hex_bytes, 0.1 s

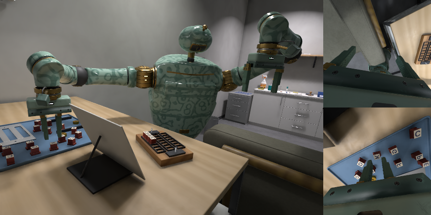R -332 245 537, 0 100 2, -81 1 -58, 25. L 358 70 644, 0 100 0, -98 0 -19, 110. Base. Camera 301, 2 24 97, 100 -6 0

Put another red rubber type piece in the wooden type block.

800800800800800800C6A800800800800800800000800800800
